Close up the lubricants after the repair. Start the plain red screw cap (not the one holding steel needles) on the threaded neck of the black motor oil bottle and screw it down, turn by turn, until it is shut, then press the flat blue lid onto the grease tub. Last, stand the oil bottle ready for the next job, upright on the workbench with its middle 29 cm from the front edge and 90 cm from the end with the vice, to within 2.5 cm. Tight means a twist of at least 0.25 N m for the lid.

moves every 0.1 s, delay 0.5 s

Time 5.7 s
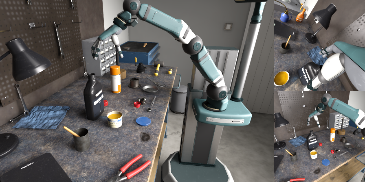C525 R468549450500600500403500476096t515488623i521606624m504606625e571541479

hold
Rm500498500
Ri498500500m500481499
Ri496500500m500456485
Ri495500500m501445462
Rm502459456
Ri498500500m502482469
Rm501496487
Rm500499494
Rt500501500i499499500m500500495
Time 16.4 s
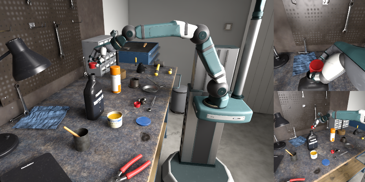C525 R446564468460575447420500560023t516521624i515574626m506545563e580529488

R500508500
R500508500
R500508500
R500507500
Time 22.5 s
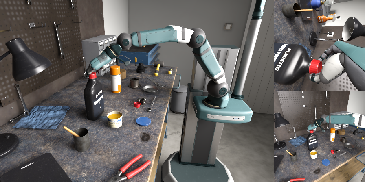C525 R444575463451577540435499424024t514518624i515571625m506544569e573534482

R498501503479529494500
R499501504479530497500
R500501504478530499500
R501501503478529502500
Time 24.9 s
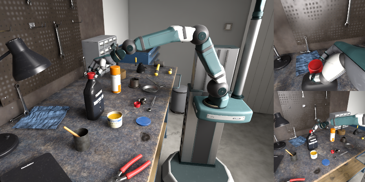C525 R444576465454568443422500563025t514518624i515572626m506544565e579530487

Rm500500505
Rm500500503
R500499500m500500502
hold
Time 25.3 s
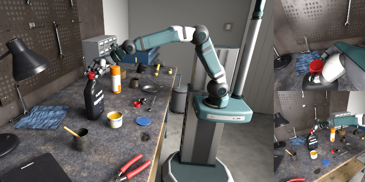C525 R444576465454568443422500563030t514515624i515576626m506544566e579530487

R500499500503498498500m500500501
R499498499507495495500
R497498498516489491500
R496498497523482486500
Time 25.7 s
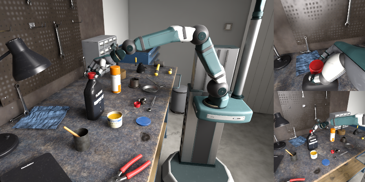C525 R444576465454568443422500563030t515515624i515578626m506544573e579530487

R495497496527476486500
R496498496528472488500
R497499496528469492500
R498499495527467495500
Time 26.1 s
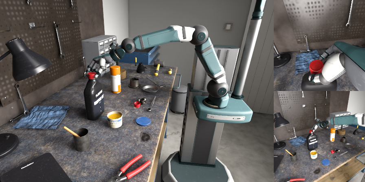C525 R444576465458572445420500561030t515516624i515578626m506544574e578531486

R499499494526466499500
R501499494525466502500
R502499495524466506500
R503500496524467509500
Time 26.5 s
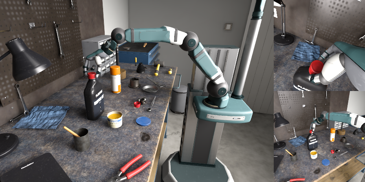C525 R443576464489594468405499531031t515515624i515578626m506544574e565540485

R504501496524468513500t499501500
R505502496524469516500
R505502497524472520500t499500500
R505503498522476522500
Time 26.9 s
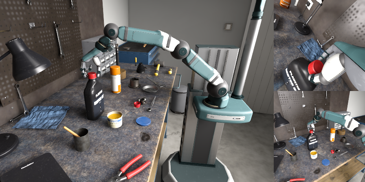C525 R443576464498600505402499481031t516515624i515578626m506544574e556548482

R505503499516484517500
R503502499510491511500
R501501499505496505500
hold
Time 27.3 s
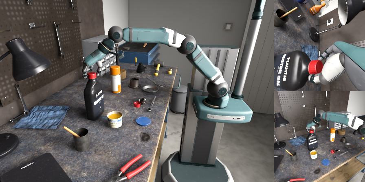C525 R443576463472590533422499437031t515515624i515578626m506544574e565540481

R500500500
R499500500500500500500
hold
R501499500
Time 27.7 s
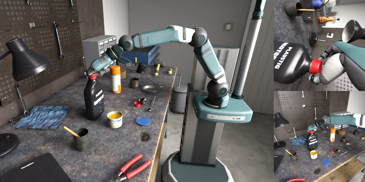C525 R444576463441569542441500419031t515515624i515578626m506544574e576532482

R501498500
R500498501
R500498501
hold
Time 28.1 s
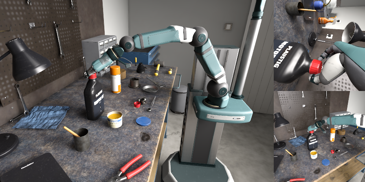C525 R444576463440568542442500418031t515515624i515578626m506544574e577532482

hold
hold
Rt500505500i500494500
hold
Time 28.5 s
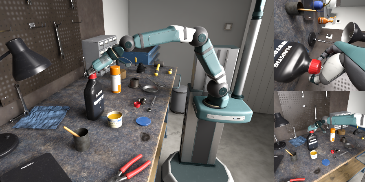C525 R444575464440568542442500418031t515515624i515578626m506544574e577532482

Ri500494500
Rt500499500i500494500
Ri500494500
Rt501504499i501496499
Rt501508499i501495499m500500497
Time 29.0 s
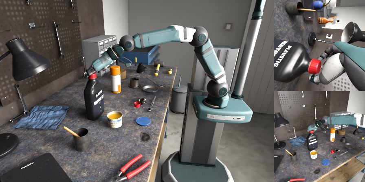C525 R444575464440568542442500418027t515517624i515575626m506544574e577532482

hold
R500499500499501498500t500508500i500494499m500500497
R500499500496503496500i501493499m500500497
R498499500491508491500t500507499m500500497
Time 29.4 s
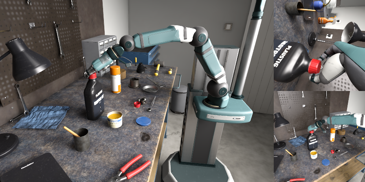C525 R444575463440568542442500418026t515517624i515571626m506544574e577532482

R496499501485514484500m500500497
R495499501481520480500
R495499502480523481500t502507499m500500497
R496499503479526484500
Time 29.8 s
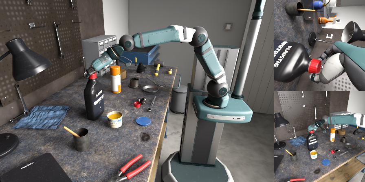C525 R444575464442569542441500419024t515519625i515571626m506544571e577532482

R496500503479528487500
R497500503479529490500
R498501503479529493500
R499501503479530495500
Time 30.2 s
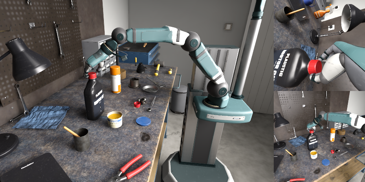C525 R444575464469589534424499435024t513518624i515571626m507544568e568538482

R499501504478530498500t504507499i500494499m500501500
R500502504478530501500
R501502504477529503500
R502502503476528506500
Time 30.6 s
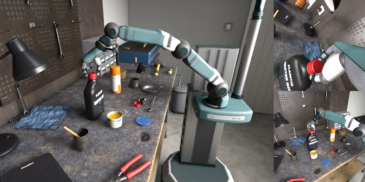C525 R443575464496599511404499471024t513518624i515571626m507544565e557548481

R503503503476527509500
R504503504475524511500
R504504504475521513500
R503504503479516513500
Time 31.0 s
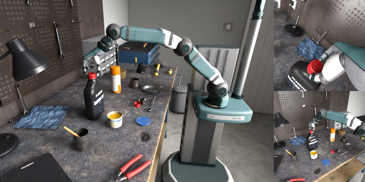C525 R443575465496598480401499515024t515519624i515571626m507545565e560545483

R503503501485510509500
R501502500492505505500
R500501500497502502500
hold
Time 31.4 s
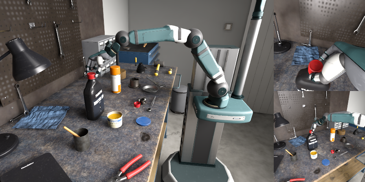C525 R444575465470583452414499552024t515519624i514571626m507545565e572534486

hold
Rt501505500i501495499
Rt500502500i500498500
Rt500499500i500501500
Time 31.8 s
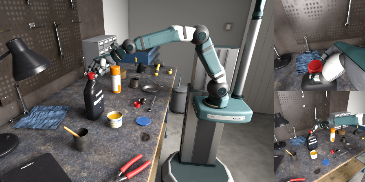C525 R444576465454568443422500563024t516519624i515571626m507545565e579530487

Rt500497500i500503500
Rt500495500i500505500
Rt500495500i500507500m500499504
Rt500499500i500504500m500500506
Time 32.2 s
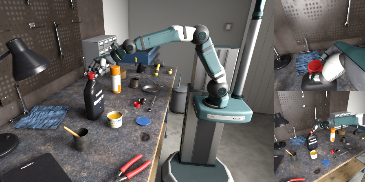C525 R444576465454568443422500563024t515519624i515571626m507545565e579530487

Rt500501500m500500506
Rt500502500i501500500m500500505
hold
R500499500
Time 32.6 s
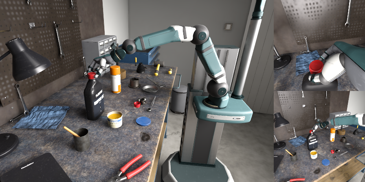C525 R444576465454568443422500563030t515515624i514575626m507545566e579530487

hold
hold
R499499500503498498500
R499498499507496496500
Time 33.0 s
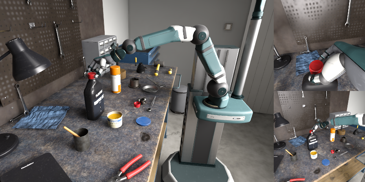C525 R444576465454568443422500563031t515515624i515578626m507544573e579530487

R497498498515489491500
R496498497523482486500
R495498497528476485500
R496498496528472488500
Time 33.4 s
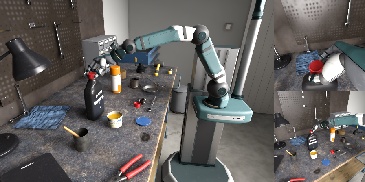C525 R444576465454568443422500563031t515515624i515578626m506544574e579530487

R497498495527469492500
R498498495527467495500
R499499495526466499500
R501500494525466502500
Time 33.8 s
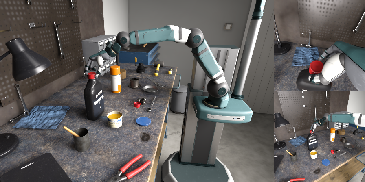C525 R443575465477587457411499546031t515515624i515578626m506544574e573534486

R502500494524466506500
R503500495524466509500
R504500497524468513500
R505501497524469516500
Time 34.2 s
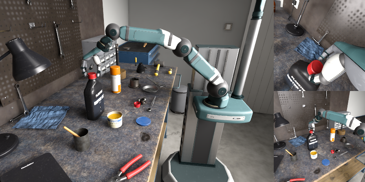C525 R443575465499600491400499500031t515515624i515578626m506544574e559545483

R506502497524472520500
R506503498522476522500
R505503499516484517500
R503502499510491511500
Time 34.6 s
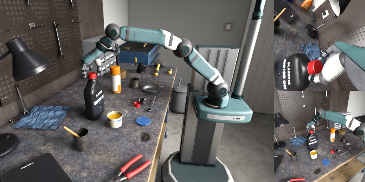C525 R443575464485596524413499451031t515515624i515578626m506544574e559546481

R500502499505496505500
hold
R500500500500500500500
hold
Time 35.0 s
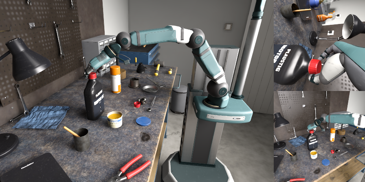C525 R444575464447574541438499422031t515515624i515578626m506544574e573534482

Rt500505500i500494500
hold
Ri500494500
Rt500499500i500494500
Rt500501500i500497500
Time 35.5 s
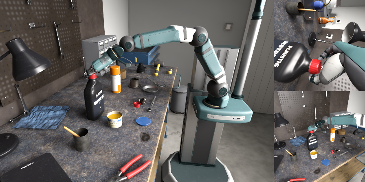C525 R444576464440568542442500418031t515515624i515578626m506544574e577532482

Rt500506499i500494499m500500499
Rt500508499m500500497
R500500500498502497500t501508499i501493498
R499499500494505493500m500500497
R496499501488511487500i501493499m500500497
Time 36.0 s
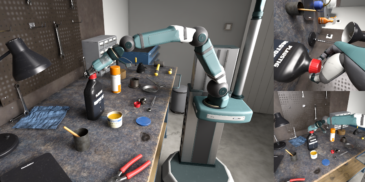C525 R444576464440568542442500418026t515517625i515572626m507544574e577532482

R495499501483517482500t501507499m500500497
R495499501480522481500
R496499502479525483500m500500497
R496500503479527485500
R496500503479528488500
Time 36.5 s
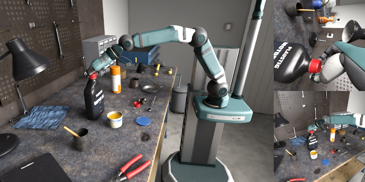C525 R444576464445572542440500420024t515519624i515571625m507544571e575533482

R497500503479529491500
R499501503479530494500
R499501504478530497500
R500501504478530499500
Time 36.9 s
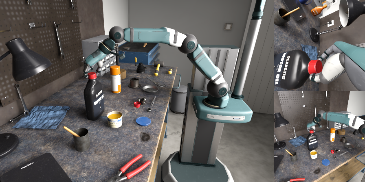C525 R443576464478593530418499443024t514518624i515571626m507544567e563542481

R501502503477529502500
R502502503477529504500t504507500
R503502504476527507500
R502503504475526510500
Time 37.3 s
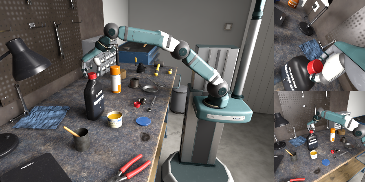C525 R443576464499600504402499482024t513518624i515571626m507544566e556548482

R504504503475523513500
R504504503476519514500
R503504503482513512500
R501503502489508508500
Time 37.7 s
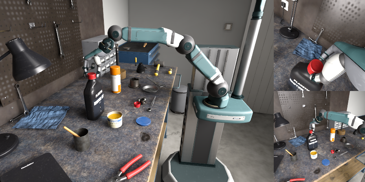C525 R444576464492596472403499526024t514519624i515571626m507544566e564541484

R500501501494504503500t500507499
hold
R500500500500500500500
hold
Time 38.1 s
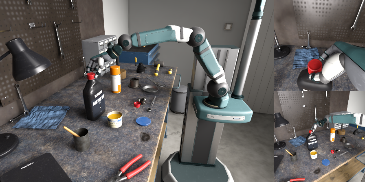C525 R444576465463577448418499557024t516519625i515571626m507544566e576532486

Rt501505499i500495499
R499500500t500502500i500498500
Rt500499500i500501500
Rt500497500i500503500
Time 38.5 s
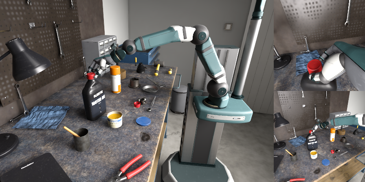C525 R444576465454568443423501563024t515519625i515571626m507544566e579530487

Rt500496500i500505500
hold
Rt501498500
hold
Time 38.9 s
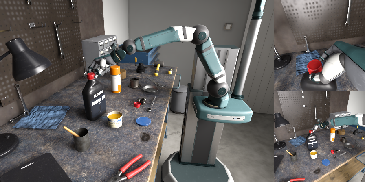C525 R444576465454568443422500563024t515518625i515571626m507544566e579530487

R500499501
R500496501
R500491500t502501500
R500487500
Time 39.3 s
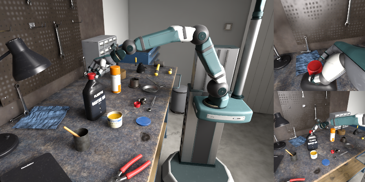C525 R444576465454568443422500563031t514514625i515576626m507544566e579530487

R500484500
R500486501
R501490500t500502500i501501500m500500501
R501495500t499503500m500500504
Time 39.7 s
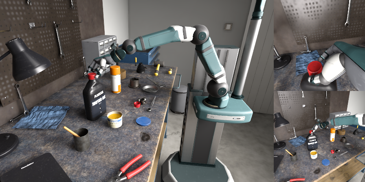C525 R444576465454568443422500563033t514512625i515576626m507544566e579530487

Rt499503500m500500506
Rm500500506
Ri500499500
R500500500501499500500t500505500i500494500m500500503
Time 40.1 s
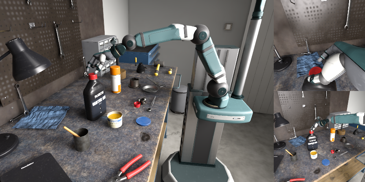C525 R444570465454568443422500563032t516513625i515576626m507544566e580530487

R499500499504497499500
R498499499510494496500t500505500i500494500
R497499498519486492500t500505500
R496498497527479489500t500504499i500494499
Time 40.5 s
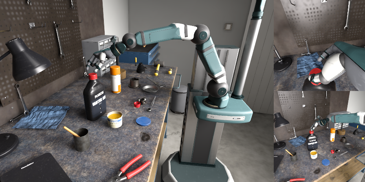C525 R444569465454568443422500563030t515516625i516577626m507544571e580529487

R496498496530474489500t501513497i501486496m500500497
R497498495530471490500t499501500i499500500m499500500
R498498495530469493500t499498501
R498499495529467497500
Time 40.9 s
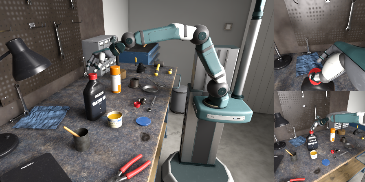C525 R444569465458573446419498559022t515520625i516571626m507544574e579530487

R500499494527467501500t500498500
R502499494525469503500i500501500
R502500496518477504500
R501500498511486503500
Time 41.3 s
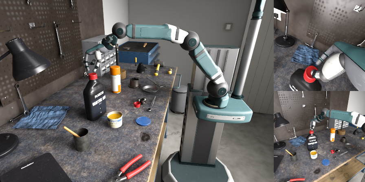C525 R444569465487595472403493525008t516529623i516562624m506544573e566539485

R500500499505493502500
R500500499
R500500500500500500500
hold
